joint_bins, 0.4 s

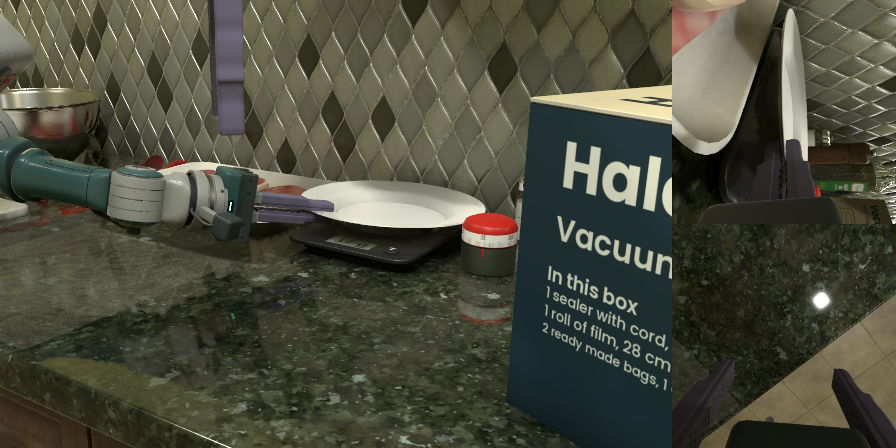R joints 87 35 -65 91 -92 114 -125, 367 -164 1130, 0 0 -100, 0 -100 0, 80. L joints 14 6 -35 77 114 48 -4, 499 152 954, 95 25 -19, 19 5 98, 3. Torso joints 649. Camera 330 -746 1214, 20 94 -29, 98 -20 1

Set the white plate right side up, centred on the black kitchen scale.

128 128 128 128 128 128 128 255 128 127 129 130 134 128 121 71 128
